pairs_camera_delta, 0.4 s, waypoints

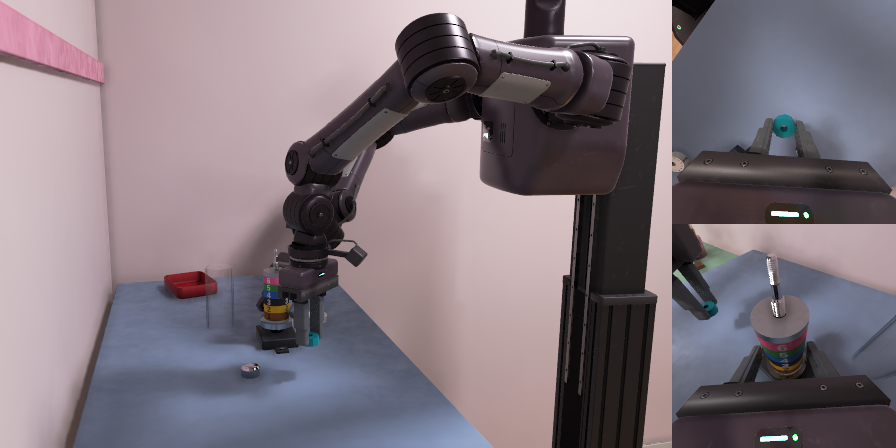R -112 160 1233, -42 69 -59, -86 -10 50, 64. L -44 184 1071, 0 98 19, -53 16 -84, 31. Base. Camera 452, 1 -98 -18

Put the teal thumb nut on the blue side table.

R: position x=+0 y=+0 z=+0 rotation rx=-0.1 ry=+0.0 rz=+0.0 | L: position x=+1 y=+53 z=+7 rotation rx=+0.0 ry=+0.8 rz=+0.7 grip=-31 | base forward=+0 left=+0 turn_left=+0.0
